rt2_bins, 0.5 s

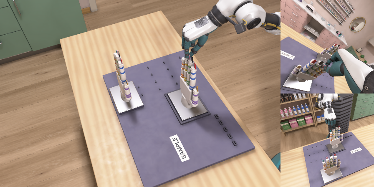R 552 -481 1117, 17 -9 -98, 93 -32 19, 0, tips 14 45 123, 17 55 126, 6 45 63, -10 43 56, -22 42 51. Base. Camera 1007 100 1783, -26 -60 -76, -87 49 -9

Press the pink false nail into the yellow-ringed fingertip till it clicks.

0 130 127 138 127 126 128 255 128 128 128 128 128 128 128 128 128 128 128 128 128 128 128 128 128 128
